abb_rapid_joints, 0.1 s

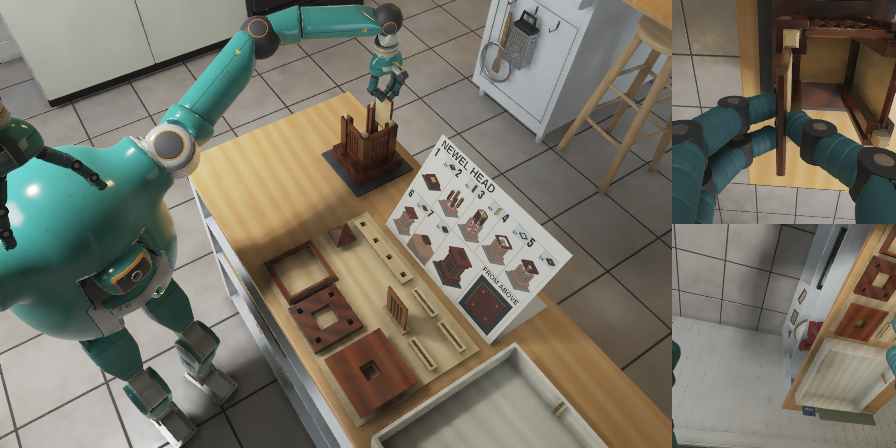R joints 162 53 -61 96 -40 115 -172, 209 -54 566, 26 0 -96, 0 100 0, 126, tips 0 -75 146, 12 74 147, -12 74 147. L joints 82 122 -87 56 -65 86 -156, 220 791 239, 0 7 -100, -34 -94 -6, 0, tips 0 7 145, 12 -10 146, -12 -9 147. Torso joints 450. Base. Camera 853 -165 1194, -39 46 -80, 77 64 0
T_ROB_R: MoveAbsJ [162.1,53.3,-61.2,95.9,-39.8,115.3,-172.4], vmax, fine, tool0;
T_ROB_R: g_MoveTo 126.1;
T_ROB_R: Set_thumb [0.0,-74.9,145.6];
T_ROB_R: Set_index [11.5,73.6,146.7];
T_ROB_R: Set_middle [-11.5,73.6,146.7];
T_ROB_L: MoveAbsJ [81.7,121.6,-87.4,56.5,-64.7,85.6,-156.3], vmax, fine, tool0;
T_ROB_L: g_MoveTo 0.0;
T_ROB_L: Set_thumb [0.0,7.4,145.2];
T_ROB_L: Set_index [11.5,-9.9,146.0];
T_ROB_L: Set_middle [-11.5,-8.9,146.5];
Set_torso [450.1];
Set_base [0.0,0.0,0.0];

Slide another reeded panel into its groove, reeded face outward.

T_ROB_L: MoveAbsJ [80.5,121.7,-92.3,59.5,-61.1,79.7,-156.0], vmax, fine, tool0;
T_ROB_L: Set_thumb [0.0,-14.8,133.1];
T_ROB_L: Set_index [11.5,8.0,136.5];
T_ROB_L: Set_middle [-11.5,14.9,133.6];
Set_base [0.1,-0.1,0.0];
